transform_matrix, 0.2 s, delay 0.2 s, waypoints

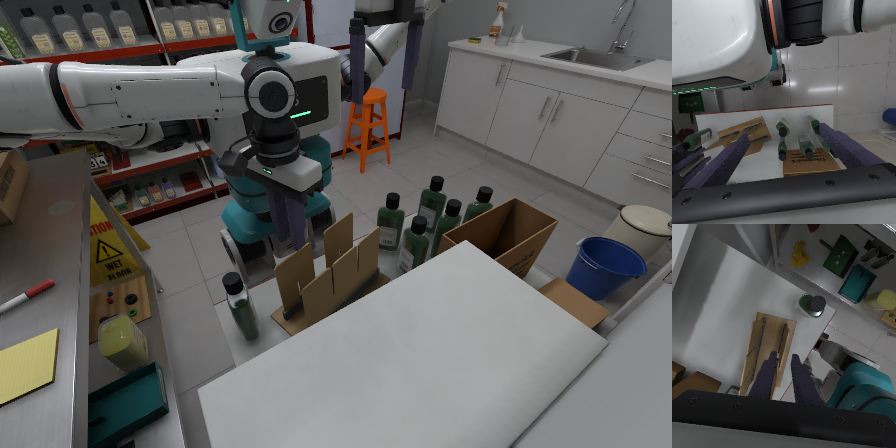R 354 -132 214, -1 0 -100, -96 -29 1, 26. L 254 169 390, 0 0 -100, 0 100 0, 128. Base. Camera 729 -293 586, -62 43 -65, 59 81 -2
right matrix: 0.289 -0.957 -0.008 0.354 -0.957 -0.289 -0.002 -0.132 0.000 0.008 -1.000 0.214; gripper: 0.026
left matrix: -1.000 0.000 0.001 0.254 0.000 1.000 -0.001 0.169 -0.001 -0.001 -1.000 0.390; gripper: 0.128
base: 0.000 0.000 0.000

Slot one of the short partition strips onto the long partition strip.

right matrix: 0.214 -0.977 0.005 0.357 -0.977 -0.214 0.000 -0.135 0.001 -0.005 -1.000 0.209
left matrix: -1.000 0.000 0.000 0.255 0.000 1.000 0.000 0.169 0.000 0.000 -1.000 0.390
